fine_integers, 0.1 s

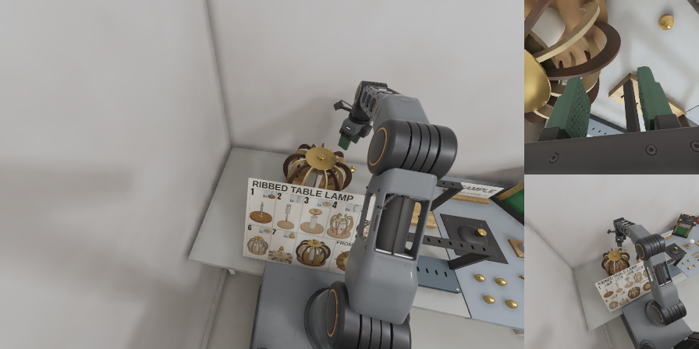R 614 -45 227, 0 0 -100, 73 -68 0, 48. Base. Camera 14 179 737, 61 10 -79, 17 -99 0
61405,-4452,22662,-28775,-12551,67,4826,0,0,0

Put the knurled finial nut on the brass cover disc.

64383,-8307,18554,-29264,-11419,-67,4826,-1,-4,0
